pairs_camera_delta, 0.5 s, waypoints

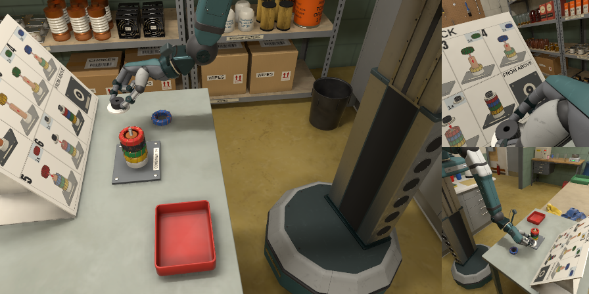R -248 -115 843, -55 83 -6, -75 -46 48, 16, tips 15 23 124, 15 64 125, 7 45 64. Camera 614, 0 -72 -69

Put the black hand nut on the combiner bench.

position x=-7 y=+49 z=+71 rotation rx=+0.0 ry=+1.1 rz=+1.0 grip=-15 thumb thumb_x=+1 thumb_y=+13 thumb_z=-3 index index_x=+2 index_y=-12 index_z=-3 middle middle_x=+0 middle_y=+0 middle_z=+0
